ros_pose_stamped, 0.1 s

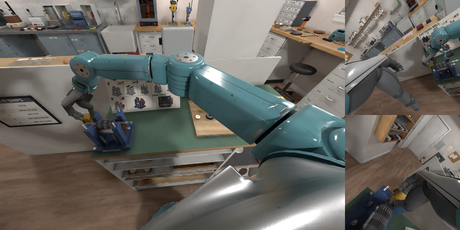R 570 107 1034, 0 0 -100, 42 91 0, 24, tips 14 27 124, 23 66 126, 6 66 125. L 413 230 1322, 0 0 -100, -100 0 0, 96, tips 15 12 123, 21 -106 124, 4 -106 125. Base. Head -30 48. Camera 130 -39 1382, 58 -33 -74, -50 -87 0
right_pose: {position: {x: 0.5702, y: 0.1072, z: 1.0335}, orientation: {x: 0.213, y: 0.977, z: 0.002, w: 0.002}}
right_gripper: {position: 0.0236}
right_thumb: {thumb_x: 0.0141, thumb_y: 0.0272, thumb_z: 0.1240}
right_index: {index_x: 0.0231, index_y: 0.0657, index_z: 0.1256}
right_middle: {middle_x: 0.0064, middle_y: 0.0660, middle_z: 0.1254}
left_pose: {position: {x: 0.4130, y: 0.2302, z: 1.3223}, orientation: {x: 0.707, y: -0.707, z: 0.000, w: 0.000}}
left_gripper: {position: 0.0960}
left_thumb: {thumb_x: 0.0152, thumb_y: 0.0120, thumb_z: 0.1231}
left_index: {index_x: 0.0212, index_y: -0.1057, index_z: 0.1242}
left_middle: {middle_x: 0.0041, middle_y: -0.1062, middle_z: 0.1253}
base: {forward: 0.0000, left: 0.0000, turn_left: 0.000}
head: {pan: -0.523, tilt: 0.836}

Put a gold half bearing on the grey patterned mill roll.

right_pose: {position: {x: 0.5690, y: 0.1066, z: 1.0288}, orientation: {x: 0.210, y: 0.978, z: 0.003, w: -0.002}}
right_gripper: {position: 0.0092}
right_thumb: {thumb_x: 0.0151, thumb_y: 0.0454, thumb_z: 0.1183}
right_index: {index_x: 0.0226, index_y: 0.0571, index_z: 0.1226}
right_middle: {middle_x: 0.0056, middle_y: 0.0566, middle_z: 0.1221}
left_pose: {position: {x: 0.4129, y: 0.2301, z: 1.3224}, orientation: {x: 0.707, y: -0.707, z: 0.000, w: 0.000}}
base: {forward: 0.0000, left: -0.0002, turn_left: 0.000}
